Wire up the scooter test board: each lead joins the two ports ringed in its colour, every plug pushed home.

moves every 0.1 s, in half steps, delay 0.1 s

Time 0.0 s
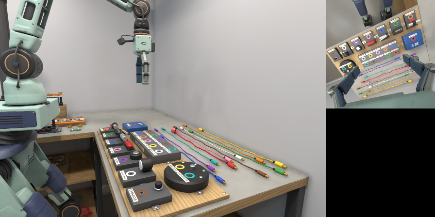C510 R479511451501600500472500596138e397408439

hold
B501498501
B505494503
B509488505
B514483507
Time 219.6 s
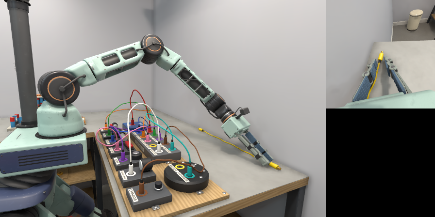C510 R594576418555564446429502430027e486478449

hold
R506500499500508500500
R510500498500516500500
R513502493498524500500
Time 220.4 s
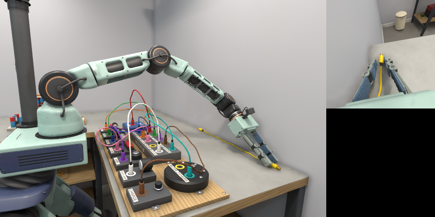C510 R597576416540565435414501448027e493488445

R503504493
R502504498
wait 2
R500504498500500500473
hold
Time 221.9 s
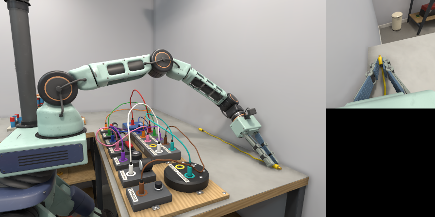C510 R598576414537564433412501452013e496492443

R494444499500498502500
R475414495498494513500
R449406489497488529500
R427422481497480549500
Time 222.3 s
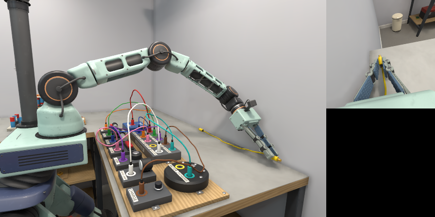C510 R596566414536565434413498450013e493483442

R416448477496472566500
R416468477497466572500
R421474480502462573500
R421478480506462574500
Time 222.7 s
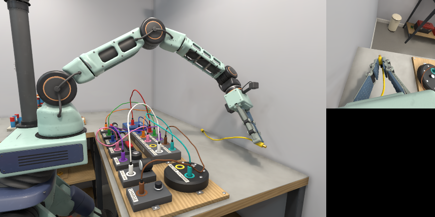C510 R579553410520575437434463435013e488465432

R421480480508460574500e496478458
R421480480512458571500
R419480483515458570500
R419482481519458570500
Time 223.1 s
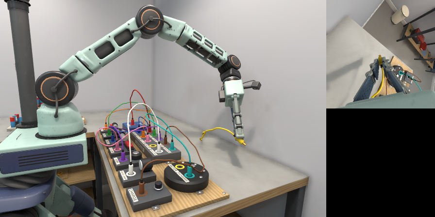C510 R562549405497582444482444419013e486458423

R419480481523458569500e503490440
R417480481527458568500
R414480478531460565500
R400482476534462561500
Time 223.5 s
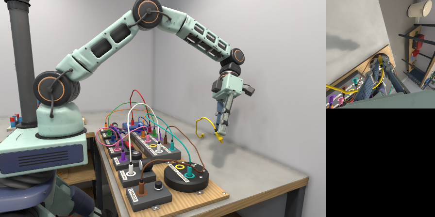C510 R545544401473583451534461414013e486455411

R393490472532466553500
R400526468524476538500
R425564468512490520500
R452576474504496509500
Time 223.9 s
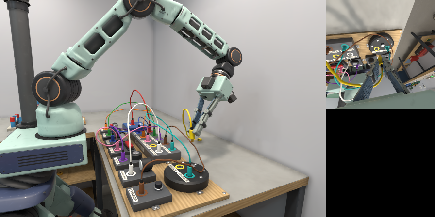C510 R524544395454579459563497423013e482449402

R477562484
R491540494
R498520498
R500506500
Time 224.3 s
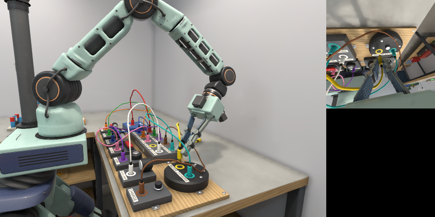C510 R517558391451577459565501424013e484452400

hold
hold
hold
hold
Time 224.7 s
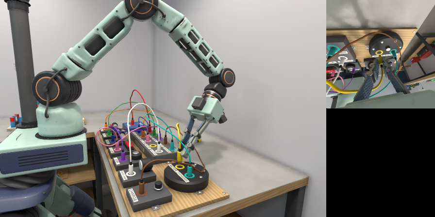C510 R517558391451577459565501424013e484452400

R500508500
R502516500
R502518500
R500516500
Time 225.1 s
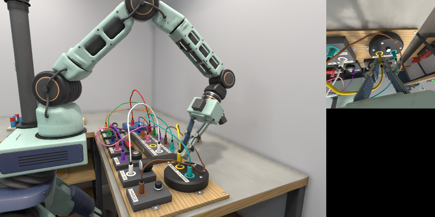C510 R517560391451577459565501424013e485453400

R500512500
R500512498
hold
hold
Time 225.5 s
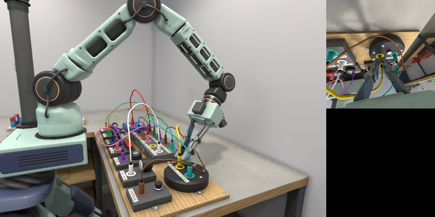C510 R517563391451577459565501424013e486454400

R500506498
hold
R500508498
R500514498
R500522498
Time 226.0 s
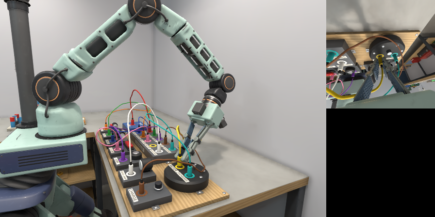C510 R517563391451577459565501424013e486454400

R500526498
R500526498
R500520498
hold
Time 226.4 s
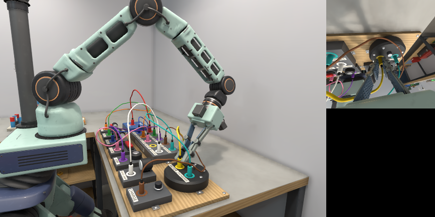C510 R518564391451577459565500424013e487456400

hold
R498510498
R498500498
R498498498
hold
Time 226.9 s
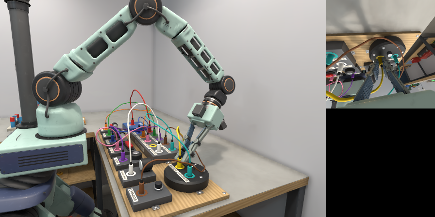C510 R517564391451577459565500424013e487455400

hold
R500498500500500500514
hold
hold
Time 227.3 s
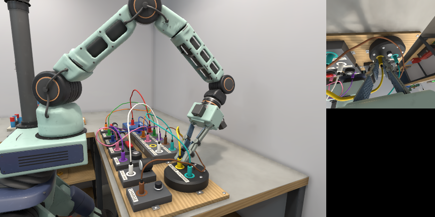C510 R517564391452577459565500424018e486455400

hold
R507490505
R521468516
R539442531
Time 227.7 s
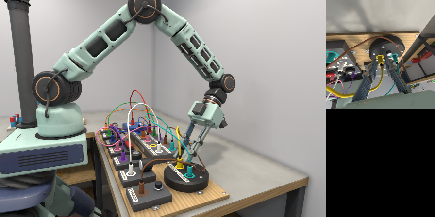C510 R518562392452578459565500424028e486454400

R553418545
R563404555500500500500
R566400559
R566404567509500494500
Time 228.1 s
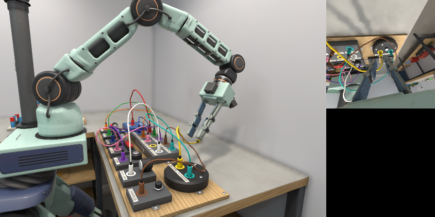C510 R530544402452578460565501424028e487455404

R564410577523498483500
R549438588541494470500
R528482603557492457500e441436438
R511516612566490449500e422428399
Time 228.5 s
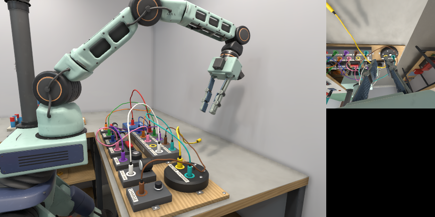C510 R542529420467592478568507427028e485454406

R499536612567490444500e415438386
R495546613566490443500e421460385
R493550613566490441500e436488378
R493550603562490441500e466518384
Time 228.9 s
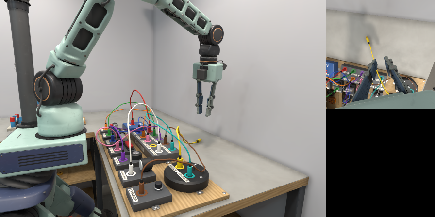C510 R542537444506597523577510437028e470442384

R495552593555492447500e497538407
R496556584548494452500e520540447
R499574580540494462500
R501594569530494474500
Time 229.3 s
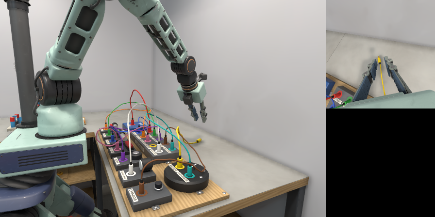C510 R542549462536574556583502444028e468447367

R505596548517498484500e568526581
R504576524507500493500e553530555
R501550506e532522530
R500528502e518512517
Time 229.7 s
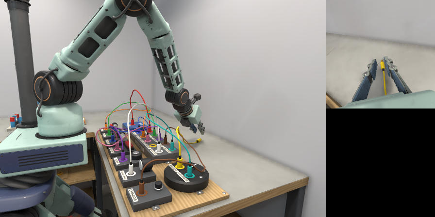C510 R543566471542564564584500445028e481453380

R500510500500500500500e506504509
Re501500504
hold
hold
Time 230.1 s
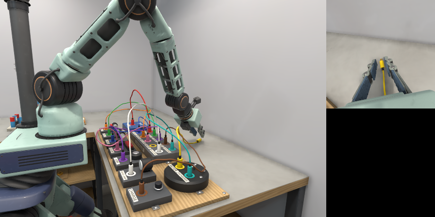C510 R543569471542564565584500446028e483454382

R498514502500502500496
R498526502500504500500
R498530502500504500500
R498528500
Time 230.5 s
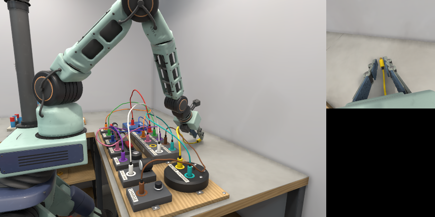C510 R543572471543564564583500444023e485455385

R498524500
R500514502
R502508498
hold
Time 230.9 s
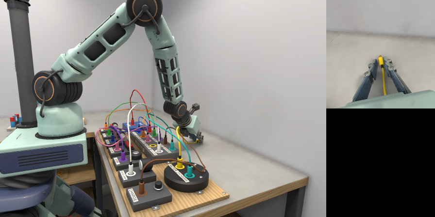C510 R543576472544563564583500444023e487457387

hold
R500506500498502502490
R500506500498502502490
R498506500498500500479
hold
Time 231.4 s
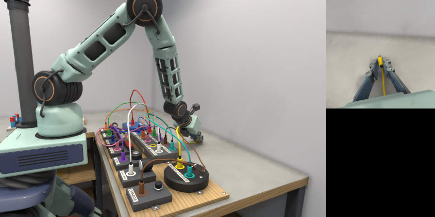C510 R543576471545563563582500443015e487457388

hold
hold
hold
hold
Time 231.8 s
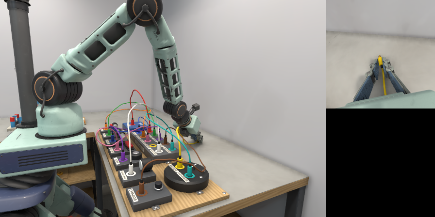C510 R543576471545563563582499443014e487457388

hold
hold
R496478501
R496448499
R493410495492498501500e437438477
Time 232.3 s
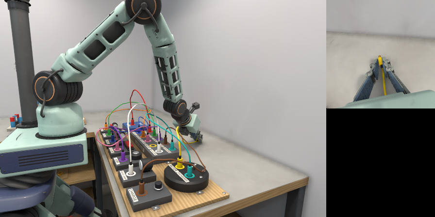C510 R543573471544564563582499443013e486456388

R484388493483498505500e412426476
R476376490467496508500
R469380486451492511500
R464388480440490516500e435458502
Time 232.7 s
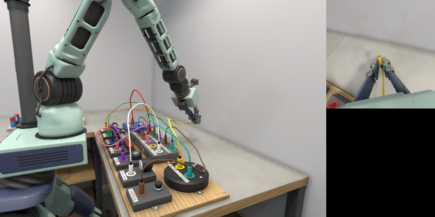C510 R538549470540576551584493446013e468441384

R457392476434490519500
R444406472433488521500
R428416465429486524500
R412446454428486528500
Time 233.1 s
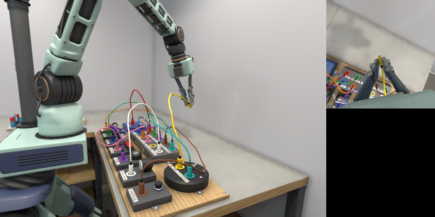C510 R527528464526596512589481459013e457433390

R402476443427486532500
R401514441429486534500
R403544441431486534500
R412572444441490532500
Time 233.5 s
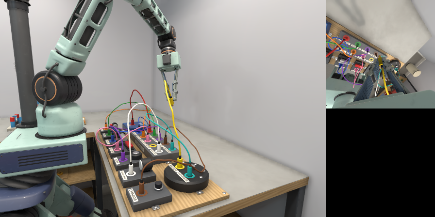C510 R507525452506593463596485478013e462434402

R422590446454492527500
R447598447473496517500
R468602449487498509500e546540506
R486588460e538534497
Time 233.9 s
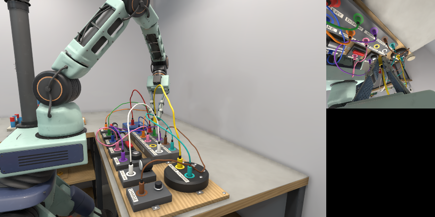C510 R493545440495578437599495486013e475444412

R496568476
R498542490
R498520498
R500506500
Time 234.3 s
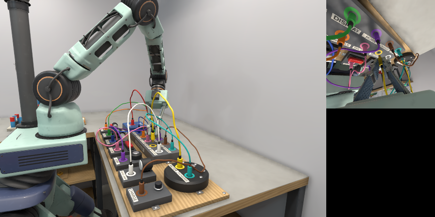C510 R491558436494577437599496486013e481450412

R500502500
hold
R500500500
hold
R500506500
R502516500
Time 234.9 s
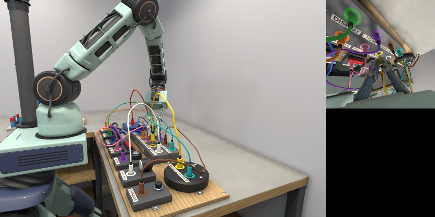C510 R491559436494578437599496486013e481450412

R502518500
R500516500
R500512500
R500512500
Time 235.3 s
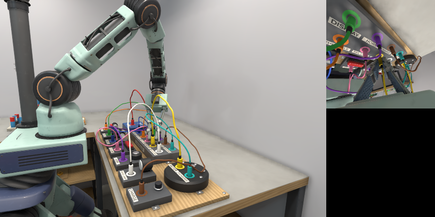C510 R491562436494578437599496486013e483452413

R500512500
hold
hold
R502514500
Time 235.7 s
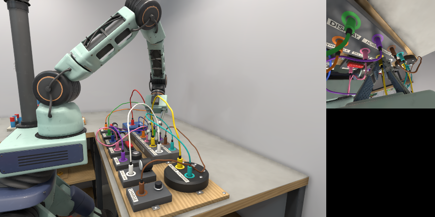C510 R491563436494577437599496486013e484453414

R502522500
R500526500
R500526498
hold
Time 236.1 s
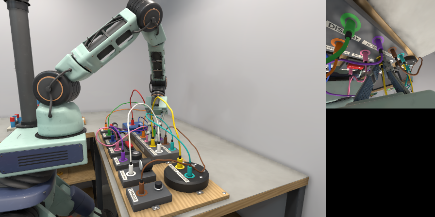C510 R491564436494576436599496486013e485454415

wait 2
R502510498
R500500498
R500498498
hold
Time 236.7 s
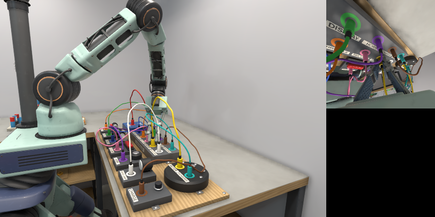C510 R491564436494577437599496486013e484454414

hold
R500498500498500500513
hold
R500500500
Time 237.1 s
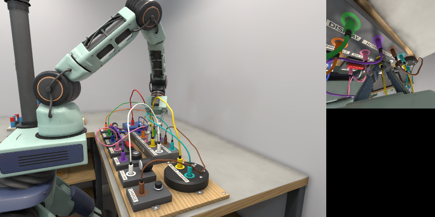C510 R491564435494577437599496486015e484453414

hold
R502490510
R503468528502500500500
R505442548502500498500
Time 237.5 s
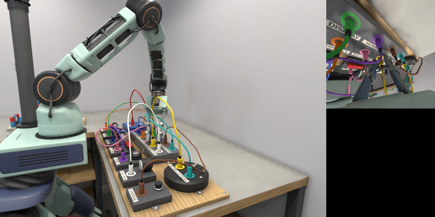C510 R492563436494577437599496486027e484453414

R506418566e481484520
R506404574508500499500e473474507
R505396570522500498500e456456484
R504414552526500497500
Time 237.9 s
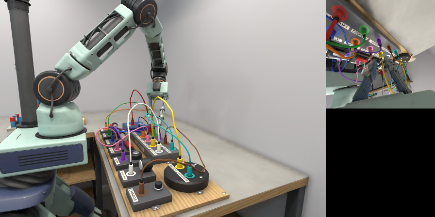C510 R493547449495579439599496486027e479449417

R503458524
hold
hold
R500500500
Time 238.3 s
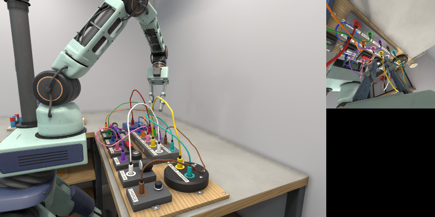C510 R493535456496586449599496486027e473443413

R502474510510500500540
R503428528528500497540
R502404532534500496540
R500414520522500498540
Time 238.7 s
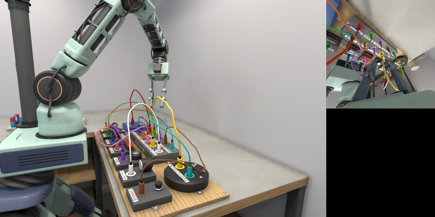C510 R494529459497590457599497485038e469439410

R502446510510500500540
R503478504502500502540
R502496500500502500540
R500504500500500500540
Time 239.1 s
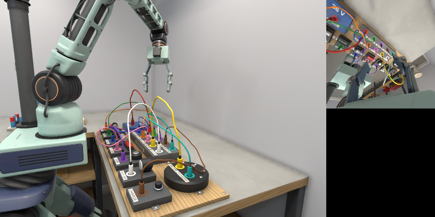C510 R494516462498594467599497485093e461434405

R500502500500500500531
R500500500
hold
hold
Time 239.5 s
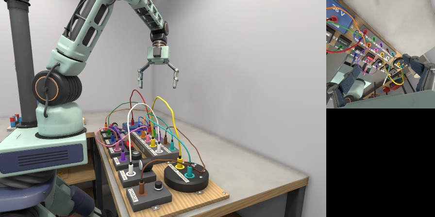C510 R494516462498595467599497485138e461434405

hold
hold
hold
hold
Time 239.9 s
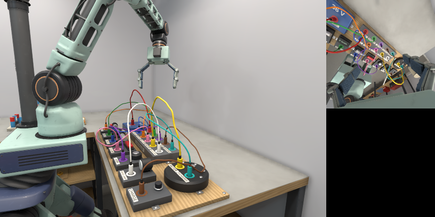C510 R494516462498594467599497485138e461434405

hold
hold
hold
hold
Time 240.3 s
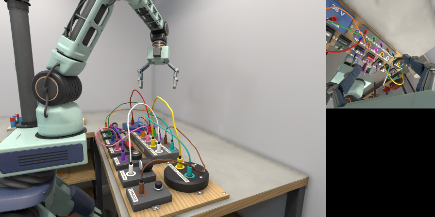C510 R494516462498594467599497485138e461434405

done
